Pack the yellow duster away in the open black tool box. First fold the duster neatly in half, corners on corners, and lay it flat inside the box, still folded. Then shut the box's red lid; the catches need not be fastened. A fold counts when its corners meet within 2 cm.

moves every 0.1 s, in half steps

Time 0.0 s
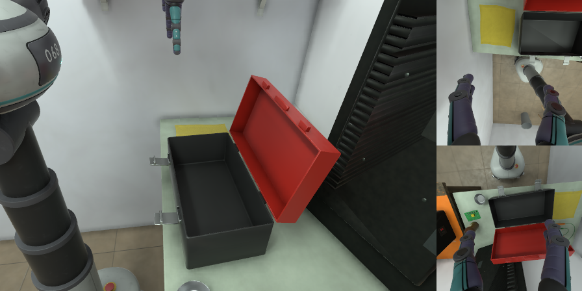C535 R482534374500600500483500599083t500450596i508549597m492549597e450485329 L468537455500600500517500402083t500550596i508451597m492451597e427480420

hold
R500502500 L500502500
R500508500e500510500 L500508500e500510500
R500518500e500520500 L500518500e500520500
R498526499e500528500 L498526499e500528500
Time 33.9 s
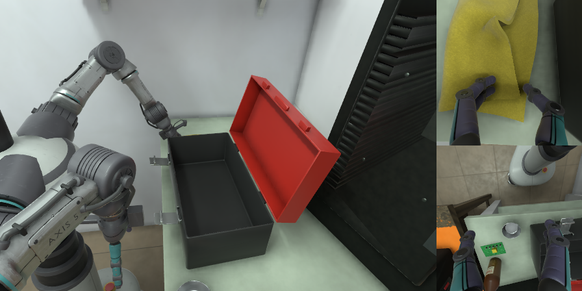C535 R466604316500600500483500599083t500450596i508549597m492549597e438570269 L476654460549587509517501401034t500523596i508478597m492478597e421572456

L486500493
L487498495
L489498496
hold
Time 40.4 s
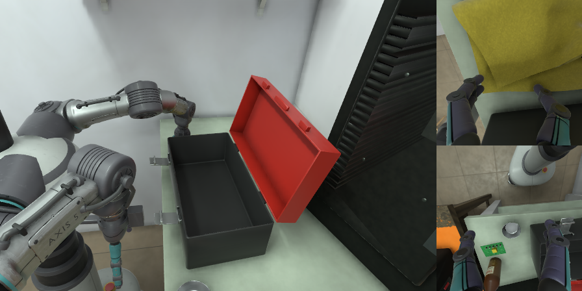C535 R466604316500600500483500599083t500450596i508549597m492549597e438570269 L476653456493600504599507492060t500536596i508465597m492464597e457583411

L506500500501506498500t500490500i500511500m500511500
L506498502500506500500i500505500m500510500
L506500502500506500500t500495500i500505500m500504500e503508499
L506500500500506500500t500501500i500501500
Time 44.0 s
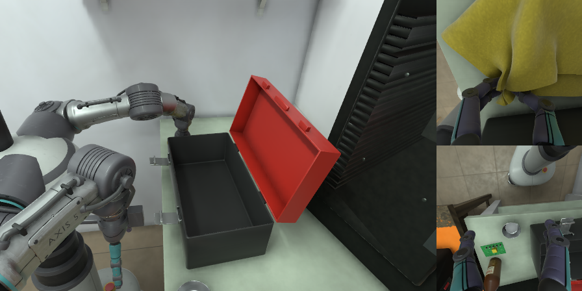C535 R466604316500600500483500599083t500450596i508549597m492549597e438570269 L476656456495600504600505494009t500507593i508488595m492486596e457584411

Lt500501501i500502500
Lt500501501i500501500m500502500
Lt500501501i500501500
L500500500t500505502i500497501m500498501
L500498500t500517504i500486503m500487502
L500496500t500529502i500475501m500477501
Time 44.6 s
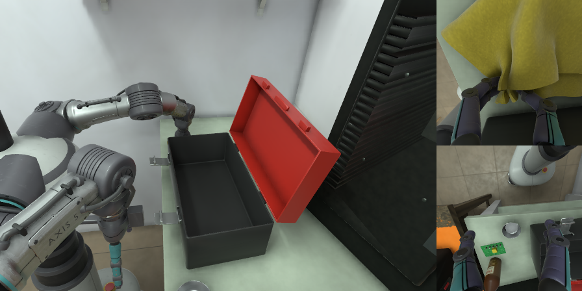C535 R466604316500600500483500599083t500450596i508549597m492549597e438570269 L476655456496600504600505494024t500517597i508482597m492481597e457584411

L500494500t500529500i500474500m500476500
L500494500i500477498m500478498
Lt500509499i500485497m500487498
Li500495499m500496499
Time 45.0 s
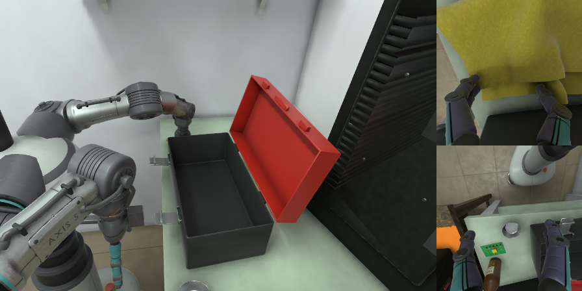C535 R466604316500600500483500599083t500450596i508549597m492549597e438570269 L476654456495600504600505494072t500541596i508457596m492457596e457583411

Li500501500m500501500
hold
hold
hold
Li500501500
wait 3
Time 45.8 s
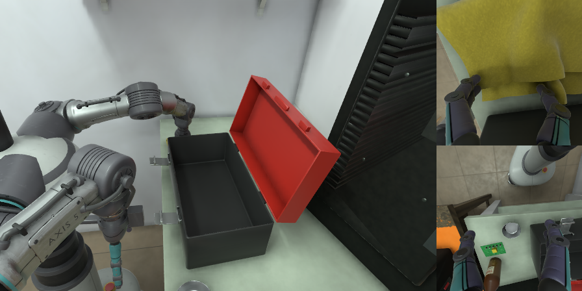C535 R466604316500600500483500599083t500450596i508549597m492549597e438570269 L476654456496600504600505494070t500541596i508460597m492459597e457583411

L498492499
L498482499
L500470500
L499462502500502500500
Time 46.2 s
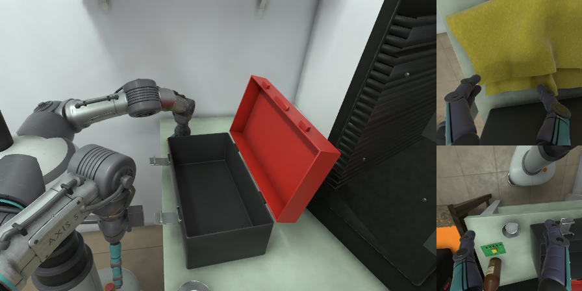C535 R466604316500600500483500599083t500450596i508549597m492549597e438570269 L476650456496600504600505494070t500541596i508460597m492459597e456581410

L497464503504510495500
L496470505508520490500
L495478507513532486500e489474483
L493482508517540482500
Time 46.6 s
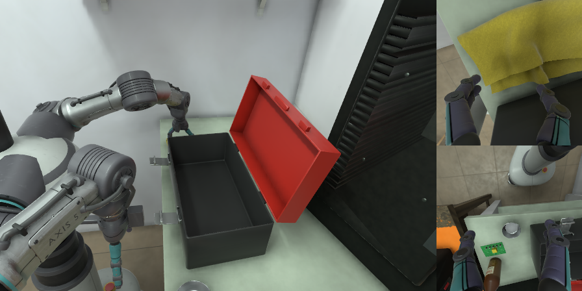C535 R466604316500600500483500599083t500450596i508549597m492549597e438570269 L476644457505599511597498475070t500541596i508460597m492459597e454575408

L490484509519542483500
L492484512519542483500
L492484510519542481500
L492486510517542481500
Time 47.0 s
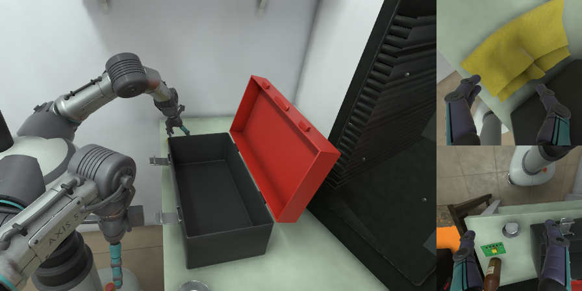C535 R466604316500600500483500599083t500450596i508549597m492549597e438570269 L474640460524595520584490446070t500541596i508460597m492459597e449566409

L492486512517542481500
L492484512519544481500e451454557
L492484510519544481500e452464553
L492486510519544483500e465480541
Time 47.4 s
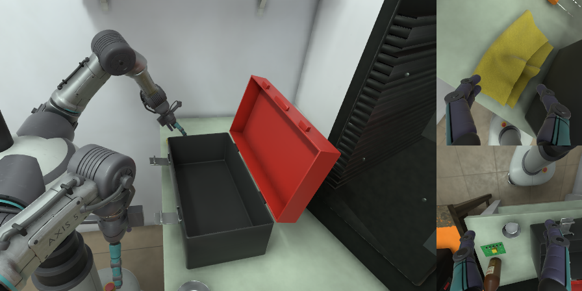C535 R466604316500600500483500599083t500450596i508549597m492549597e438570269 L473637462544587522561489422070t500541596i508460597m492459597e439557421

L492486512519544483500e484492522
L492484512519544481500
L494484513520544479500
L494486513519542481500
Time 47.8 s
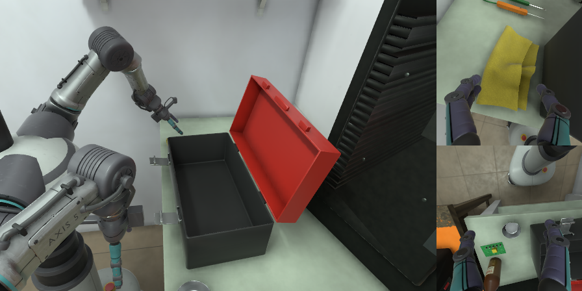C535 R466604316500600500483500599083t500450596i508549597m492549597e438570269 L471634464562577516532495405070t500541596i508460597m492459597e436556425

L494488511515534486500
L495492507510524491500
L497496501505512493500
hold
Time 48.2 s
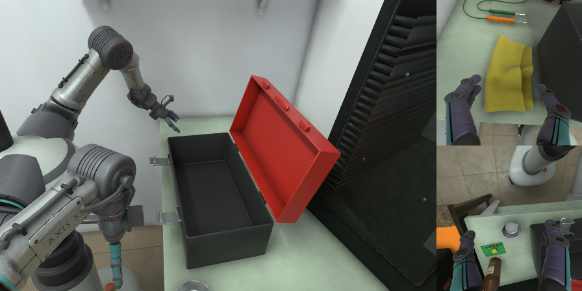C535 R466604316500600500483500599083t500450596i508549597m492549597e438570269 L471632465569572512517499401070t500541596i508460597m492459597e435556429

hold
hold
L500506500499500508500t500504500i500496500m500497500
L499512497500498519500m500496500
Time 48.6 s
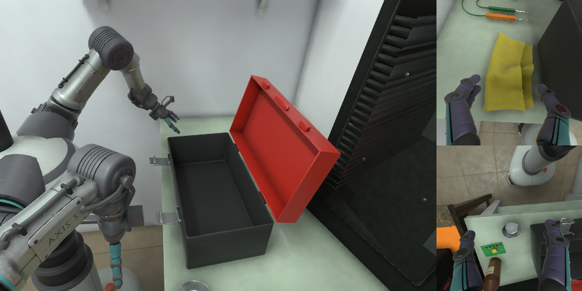C535 R466604316500600500483500599083t500450596i508549597m492549597e438570269 L471633465566575511517500402073t500543596i508458597m492458597e435556429

L500522494500498530500i500496500
L501528490498498537500
L499532489498496542500e536524468
L499534491499496544500e546534459
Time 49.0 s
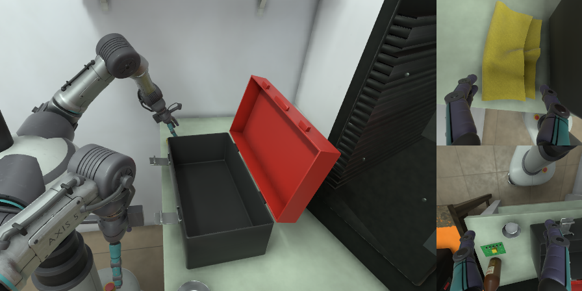C535 R466604316500600500483500599083t500450596i508549597m492549597e438570269 L470640463542590512519504402079t500545596i508455597m492455597e441559423

L499534489498496544500e551546456
L499534489498496542500
L499536491499498534500
L499534496498498525500
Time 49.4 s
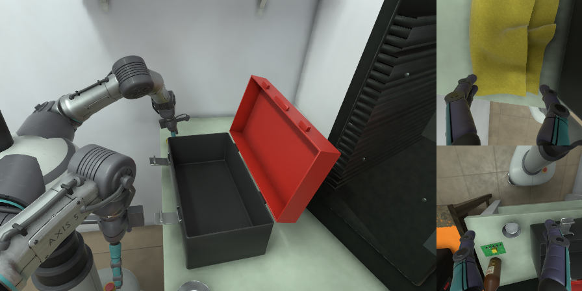C535 R466604316500600500483500599083t500450596i508549597m492549597e438570269 L470648461515598511519508402079t500545596i508455597m492455597e451570415

L499528497
L500520500
L500510500500500500500
hold
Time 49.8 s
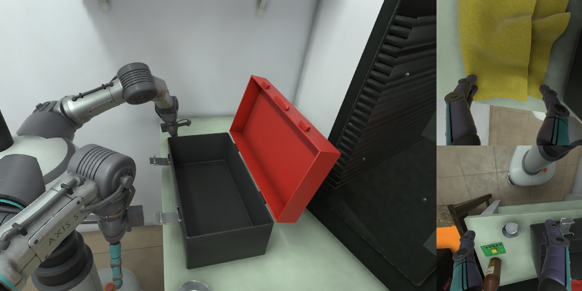C535 R466604316500600500483500599083t500450596i508549597m492549597e438570269 L470652461512599511519508402079t500545596i508455597m492455597e453574416

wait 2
L500502500
L500506500
L500512500
L500514500
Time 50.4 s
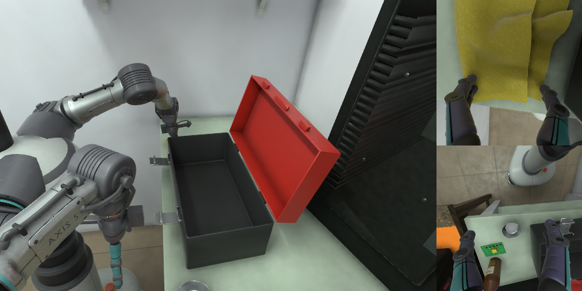C535 R466604316500600500483500599083t500450596i508549597m492549597e438570269 L470653461512599511519508402079t500545596i508455597m492455597e453574416

L498512499
L498508499
L500504500
hold
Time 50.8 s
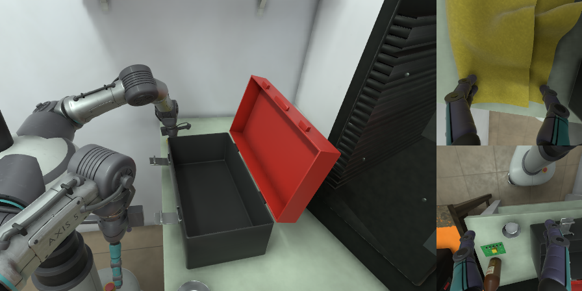C535 R466604316500600500483500599083t500450596i508549597m492549597e438570269 L470655461512599511519508402079t500545596i508455597m492455597e453575417

hold
L501500498501498498500t500498499i500502500m500502500
L499500496t500495499i500506500m500506500
L500500494502498501500t500492500i500509500m500509500
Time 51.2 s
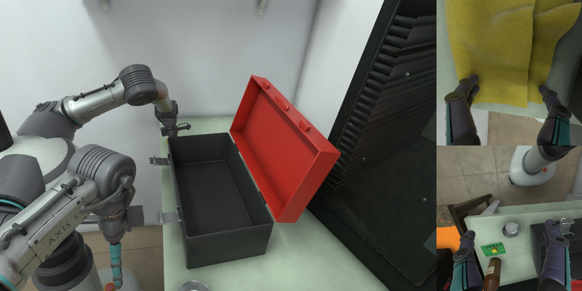C535 R466604316500600500483500599083t500450596i508549597m492549597e438570269 L470655461512599511520509402072t500542596i508459597m492458597e453575416

L500500494t500496500i500505500m500505500
L500500494t500498500i500505500m500505500
L502500494500498500500t500499500i500504500m500504500
L502500494t500498500
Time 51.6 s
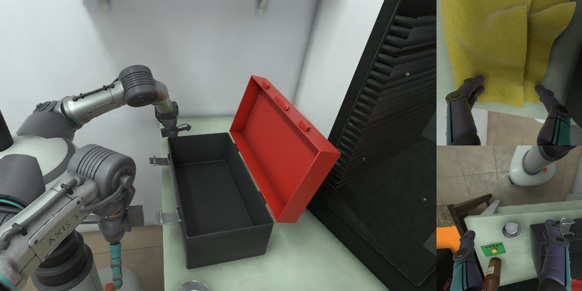C535 R466604316500600500483500599083t500450596i508549597m492549597e438570269 L470655459512599512521509403063t500538596i508465597m492464597e454575415

L500500494502498501500t500497500
Lt500496500
L501500498t500488500i500511500m500511500
Lt500476497i500521498m500521498
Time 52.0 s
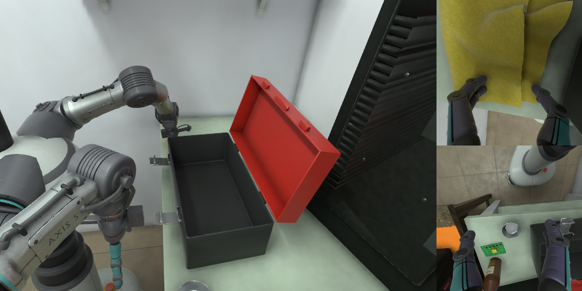C535 R466604316500600500483500599083t500450596i508549597m492549597e438570269 L470655459511599513522510403051t500531596i508470597m492469597e454575414

Lt500475496i500522497m500522497
Lt500486497i500513498m500514498
Lt500491498i500511498m500511498
Lt500498500i500506500m500506500
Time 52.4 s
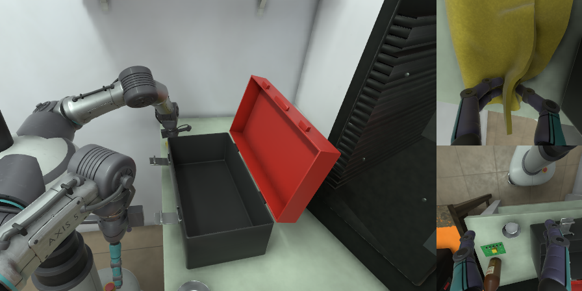C535 R466604316500600500483500599083t500450596i508549597m492549597e438570269 L470655459511599513522510403012t500512593i508488594m492488594e454575414

Lt500500502i500504501m500504501
Lt500502502m500501501
Lm500501501
hold
Li500500501
L501498498t500501501m500500501
Lt500502501i500497501m500497501
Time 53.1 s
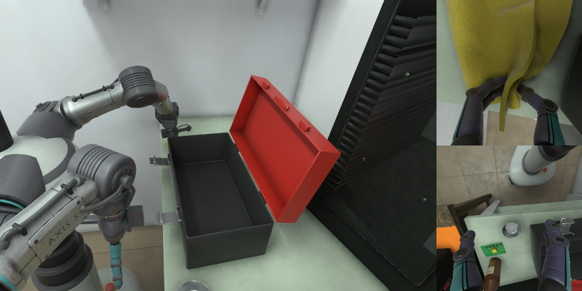C535 R466604316500600500483500599083t500450596i508549597m492549597e438570269 L470655458511599513522510403013t500514595i508490596m492490596e454575414

L499498496t500502501i500495501m500495501
L500496494i500495500
Lt500501500i500496500
L501498498t500501500
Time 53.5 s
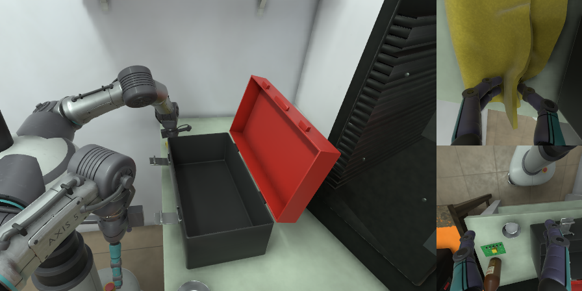C535 R466604316500600500483500599083t500450596i508549597m492549597e438570269 L470654457511599513522510403019t500515596i508485597m492485597e454575413

L501496498499502497500
L498492499497502497500
L498490499496502494500
L498486499494504494500
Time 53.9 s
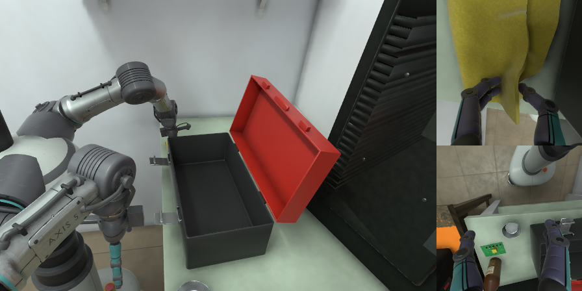C535 R466604316500600500483500599083t500450596i508549597m492549597e438570269 L470653457515598510521507402020t500516596i508485597m492485597e453573414

L497486501492504493500
L497486501492504493500
L498488499494504494500
L498488499496504494500
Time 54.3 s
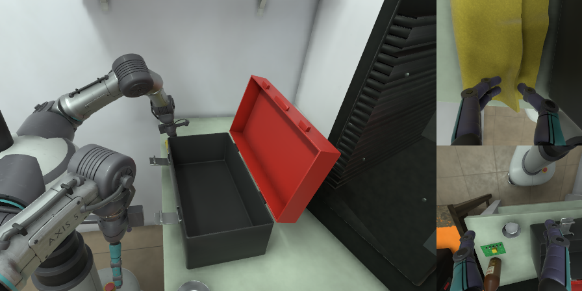C535 R466604316500600500483500599083t500450596i508549597m492549597e438570269 L470650457520598504518501402020t500516596i508485597m492485597e450569417

hold
hold
L496500501501500492500m500501500e495494507
L496502501502500482500t500496500i500504500m500505500e484484522
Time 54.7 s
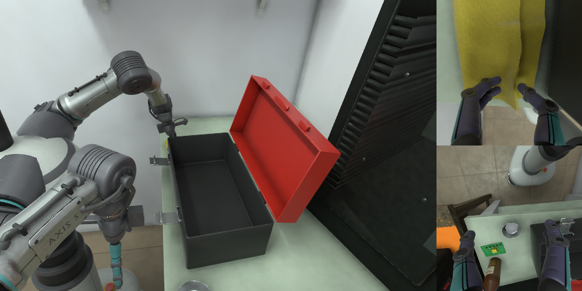C535 R466604316500600500483500599083t500450596i508549597m492549597e438570269 L470650457525597504517500401020t500516596i508485597m492485597e449568418

L496506501505500474500t500495500i500505500
L494506500503500472500m500506500
L492506499505500474500t500495500i500505500m500506500
L494506500505500479500t500495500i500505500m500506500
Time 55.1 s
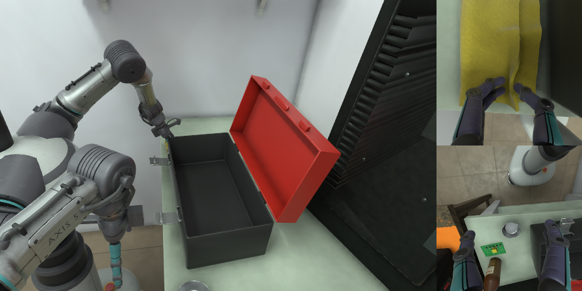C535 R466604316500600500483500599083t500450596i508549597m492549597e438570269 L469651457543590507517500402008t500510596i508490597m492492597e443564427

Lt500495500i500505500m500506500
L499500502t500495500i500505500m500506500
Lt500495500i500505500m500506500
Lt500495500i500505500m500506499
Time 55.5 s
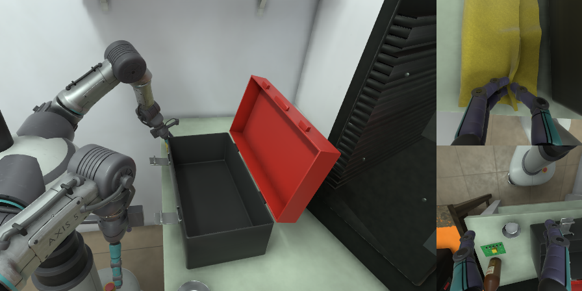C535 R466604316500600500483500599083t500450596i508549597m492549597e438570269 L468651457546589508517500402000t500506597i508495597m492496598e443564428

L500500500501500498500t500494500i500506500m500507499
Lt500493499i500506499
Lt500496498m500505498
Lt500483490i500513493m500516491
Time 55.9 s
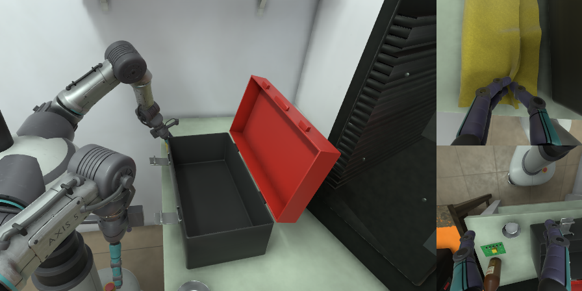C535 R466604316500600500483500599083t500450596i508549597m492549597e438570269 L468651457546588508517500402000t500506598i508497598m492496599e443564428

Lt500472479i500522486m500525484
Lt500467469i500527479m500530477
Lt500469471i500522483
Lt500473473i500512490
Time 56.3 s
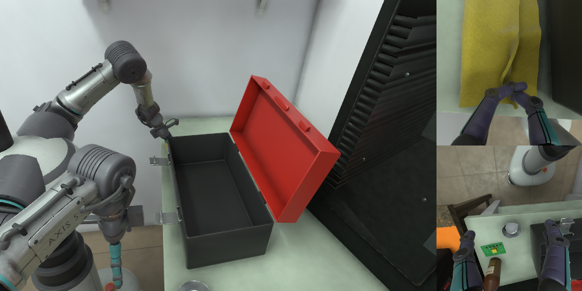C535 R466604316500600500483500599083t500450596i508549597m492549597e438570269 L468651457546588508517500402000t500499595i508515587m492498598e443564428

Lt500475475i500506495
hold
hold
Lt500474474i500508494
L498498499
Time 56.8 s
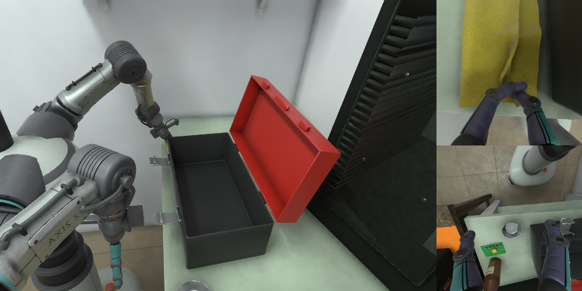C535 R466604316500600500483500599083t500450596i508549597m492549597e438570269 L468651457546588508517500402000t500498595i508515588m492497598e443564428

L499492497499500496500
L499488496501500492500
L498486493501500492500t500474473
L499488489503500492500
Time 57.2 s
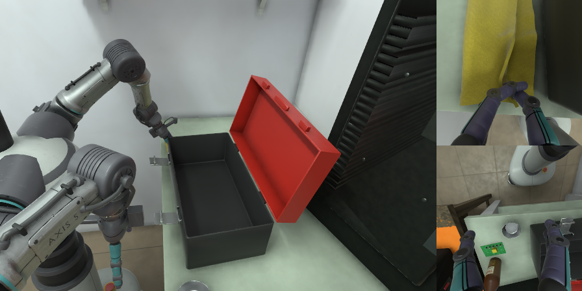C535 R466604316500600500483500599083t500450596i508549597m492549597e438570269 L468649456550586508517499402000t500497595i508515589m492497599e443563427

L500492487
L499496485
L499496485498500499500
L500498487
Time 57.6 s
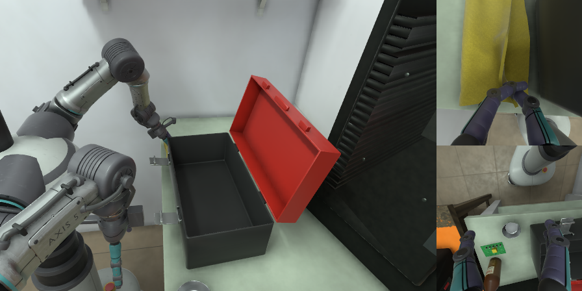C535 R466604316500600500483500599083t500450596i508549597m492549597e438570269 L468648453552585509517500402000t500497596i508515589m492497599e443562424

hold
hold
hold
L497494501501500498500
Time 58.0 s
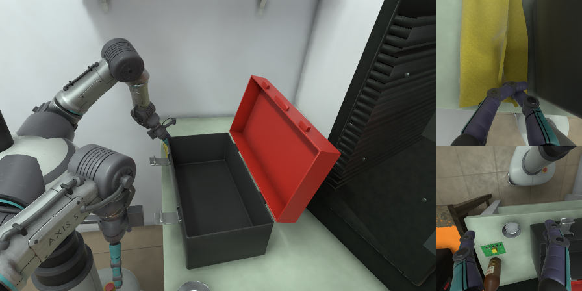C535 R466604316500600500483500599083t500450596i508549597m492549597e438570269 L468648453552585509517500402000t500497596i508515589m492497599e443562423

L497486501502500494500
L497482501503500492500
L497480503501500492500
L497482503500502494500
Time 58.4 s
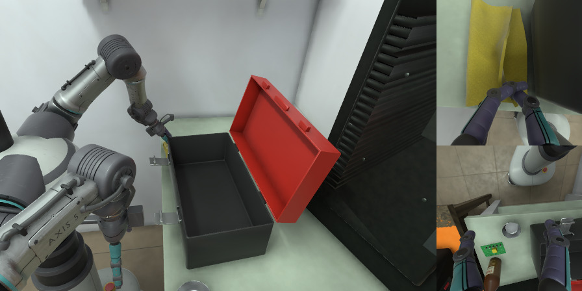C535 R466604316500600500483500599083t500450596i508549597m492549597e438570269 L468644453556582510517500401000t500497596i508515589m492496599e441560423

L497486501502502494500
L497492501501500496500
hold
L500498500
hold
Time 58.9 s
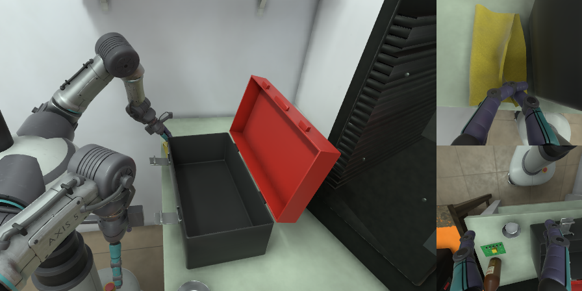C535 R466604316500600500483500599083t500450596i508549597m492549597e438570269 L468642453558581510517500401000t500497596i508515588m492497599e440559423

hold
L499504497
L498508495501500498500
L499512491
L497516490501500498500
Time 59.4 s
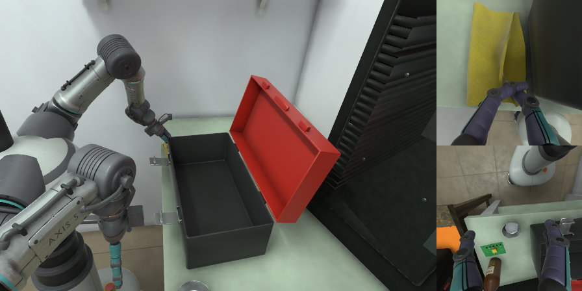C535 R466604316500600500483500599083t500450596i508549597m492549597e438570269 L467644452559580510517500401000t500497596i508516588m492497599e442560422

L497516490499500496500
L497516490
L497516490501498498500
L496516492
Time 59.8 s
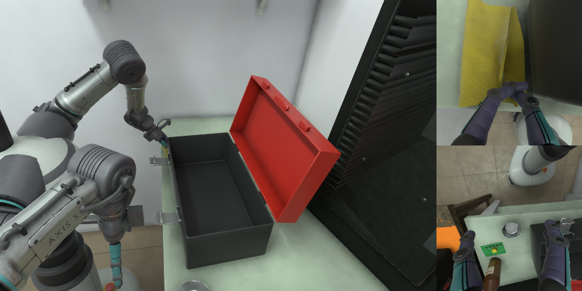C535 R466604316500600500483500599083t500450596i508549597m492549597e438570269 L467648450560579511517500402000t500497596i508516588m492496599e445563422

L498514495
L498516495
L498516495
L497514497
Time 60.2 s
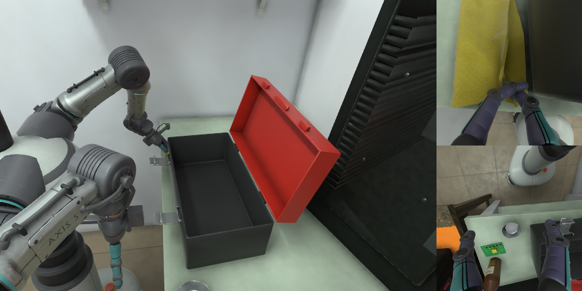C535 R466604316500600500483500599083t500450596i508549597m492549597e438570269 L466651449560579511518500402000t500497596i508516588m492497599e447566422

L499512497
L499508497
L499504497
hold
